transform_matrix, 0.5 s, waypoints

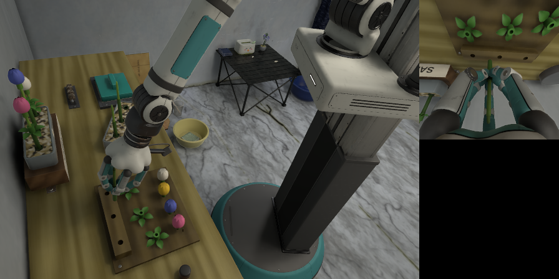R 640 325 117, 35 20 -92, 36 88 32, 8, tips 0 -11 147, 11 -4 147, 7 10 147, -8 10 147, -10 -3 147. Camera 480 760 718, -9 -72 -69, -99 1 12
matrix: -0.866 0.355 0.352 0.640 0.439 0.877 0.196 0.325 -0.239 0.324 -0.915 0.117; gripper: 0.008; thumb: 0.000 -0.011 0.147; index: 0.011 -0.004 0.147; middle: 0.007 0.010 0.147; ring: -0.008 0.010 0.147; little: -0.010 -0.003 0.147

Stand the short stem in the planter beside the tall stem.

matrix: -0.796 0.495 0.347 0.625 0.564 0.815 0.132 0.205 -0.218 0.302 -0.928 0.134; gripper: 0.000; thumb: 0.000 -0.003 0.143; index: 0.001 0.000 0.142; middle: 0.001 0.002 0.141; ring: -0.001 0.002 0.142; little: -0.001 0.000 0.142
